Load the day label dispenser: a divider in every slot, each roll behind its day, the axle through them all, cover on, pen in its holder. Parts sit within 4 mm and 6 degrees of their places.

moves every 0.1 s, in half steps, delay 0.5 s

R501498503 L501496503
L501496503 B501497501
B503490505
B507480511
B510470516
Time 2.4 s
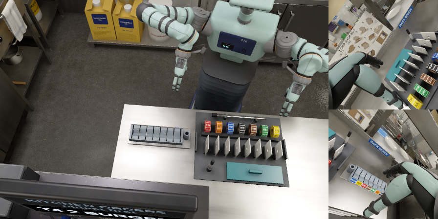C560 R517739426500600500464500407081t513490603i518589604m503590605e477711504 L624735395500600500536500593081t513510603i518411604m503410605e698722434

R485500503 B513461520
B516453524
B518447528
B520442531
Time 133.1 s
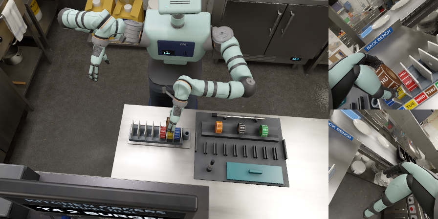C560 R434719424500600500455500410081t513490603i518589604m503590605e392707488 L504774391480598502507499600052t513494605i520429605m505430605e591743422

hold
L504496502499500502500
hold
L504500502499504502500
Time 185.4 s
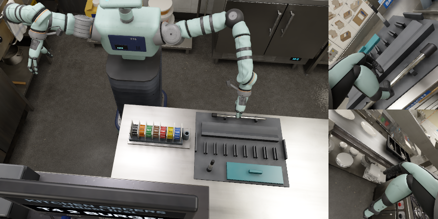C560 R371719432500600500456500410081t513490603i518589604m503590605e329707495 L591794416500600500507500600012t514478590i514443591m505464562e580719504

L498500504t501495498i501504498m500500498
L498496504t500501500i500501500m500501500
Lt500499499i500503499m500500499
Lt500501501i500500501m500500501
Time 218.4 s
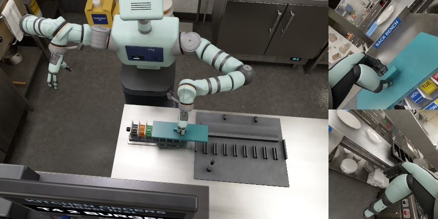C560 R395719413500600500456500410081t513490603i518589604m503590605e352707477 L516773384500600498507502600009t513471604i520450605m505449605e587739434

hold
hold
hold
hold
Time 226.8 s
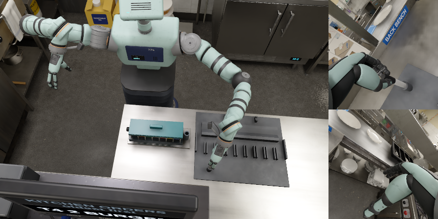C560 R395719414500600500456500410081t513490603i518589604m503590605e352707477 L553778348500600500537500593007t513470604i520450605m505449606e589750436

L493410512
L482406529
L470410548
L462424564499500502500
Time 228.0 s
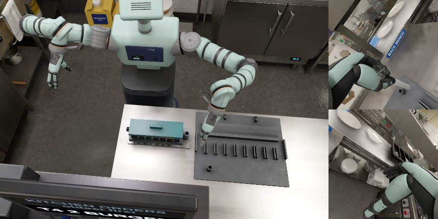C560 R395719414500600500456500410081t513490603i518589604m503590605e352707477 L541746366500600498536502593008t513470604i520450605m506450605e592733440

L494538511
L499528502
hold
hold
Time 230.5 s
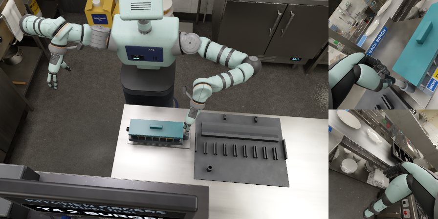C560 R395719414500600500456500410081t513490603i518589604m503590605e352707477 L527774388499600499536501593008t513470604i520450605m506450605e599739449

Lt500506500i500494500m500494500
Lt500509500i500492500m500492500
hold
Li500496500
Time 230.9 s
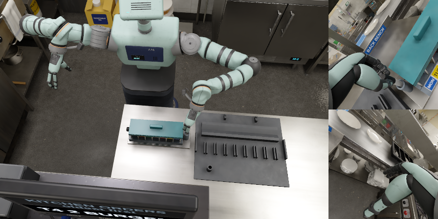C560 R395719414500600500456500410081t513490603i518589604m503590605e352707477 L527777388499600499536501593010t513472605i520449605m506449605e599741449

hold
hold
L499492502
L499472502
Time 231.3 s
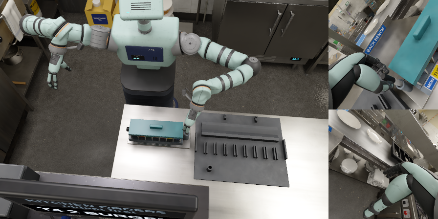C560 R395719414500600500456500410081t513490603i518589604m503590605e352707477 L527777388499600499536501593019t513476605i520445605m506444605e599741449

L500448504
L494430520
L486422535
L480422546
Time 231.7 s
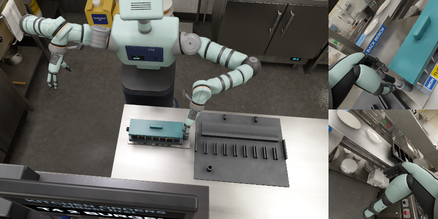C560 R395719414500600500456500410081t513490603i518589604m503590605e352707477 L527777388499600499536501593030t513482605i520440605m506439605e599741449

L479428552
L482442547
L486456535
L494474520
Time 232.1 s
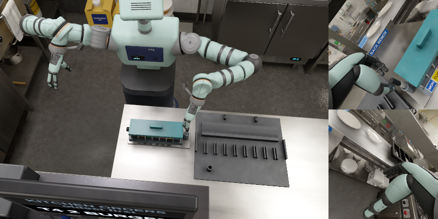C560 R395719413500600500456500410081t513490603i518589604m503590605e352707477 L526765390499600499536501593030t513482605i520439605m506439605e598736449

L499490506
hold
hold
hold
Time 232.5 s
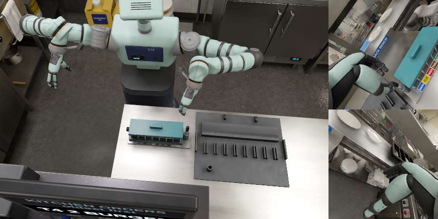C560 R395719414500600500456500410081t513490603i518589604m503590605e352707477 L522751400500600499536501593030t513482605i520439605m506439605e597728450

hold
hold
hold
hold
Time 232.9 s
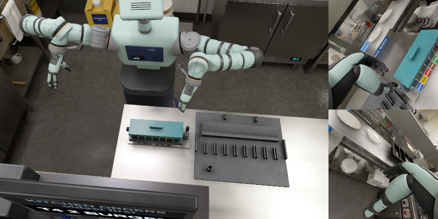C560 R395719413500600500456500410081t513490603i518589604m503590605e352707477 L521749401499600499536501593030t513482605i520439605m506439605e597726450

hold
hold
hold
hold
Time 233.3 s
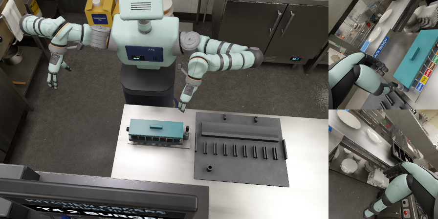C560 R395719414500600500456500410081t513490603i518589604m503590605e352707477 L521749401499600499536501593030t513482605i520439605m506439605e597726450

hold
hold
hold
hold
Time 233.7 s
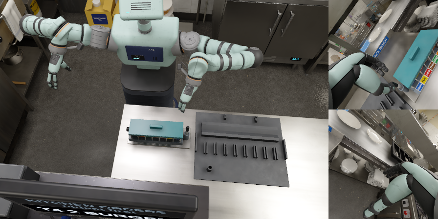C560 R395719414500600500456500410081t513490603i518589604m503590605e352707477 L521749401499600499536501593030t513482605i520439605m506439605e597726450

done
